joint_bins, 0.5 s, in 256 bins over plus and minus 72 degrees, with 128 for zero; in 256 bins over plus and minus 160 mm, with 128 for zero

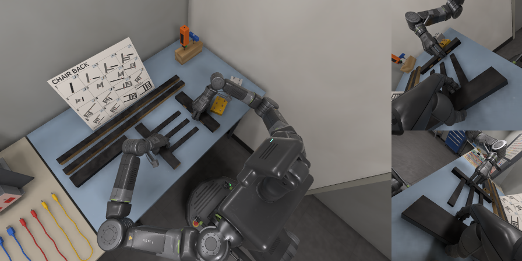R joints 53 44 -35 95 90 -89 -53, 481 -207 16, 0 0 -100, 3 100 0, 59, tips 15 6 125, 24 81 126, 6 81 126, -10 40 66, -21 39 60. L joints 78 40 -73 97 99 -66 -41, 479 86 17, 0 0 -100, 0 100 0, 42, tips 15 -16 125, 24 -73 126, 6 -73 126, -10 -40 66, -21 -39 60. Torso joints 202. Base. Camera 175 234 930, 25 -35 -90, -71 -70 7

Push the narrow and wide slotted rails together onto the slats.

128 128 128 128 128 128 128 106 129 150 125 127 118 127 128 118 125 128 128 126 128 128 125 128 128 128 128 128 128 128 65 130 105 121 126 139 124 127 139 124 128 128 124 129 128 125 128 128 128 128
